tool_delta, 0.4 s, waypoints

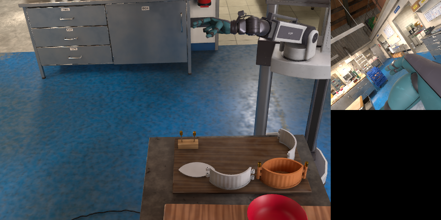R 123 720 1662, -86 17 -49, -51 -15 84, 92, tips 15 -6 122, 24 100 120, 6 102 123, -9 31 79, -19 32 72. Base. Camera 2121, -3 57 82, 100 6 0

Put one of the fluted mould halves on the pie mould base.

R506424459511483493468t500517500i500485503m500482500r500500500l501500500 B500500500
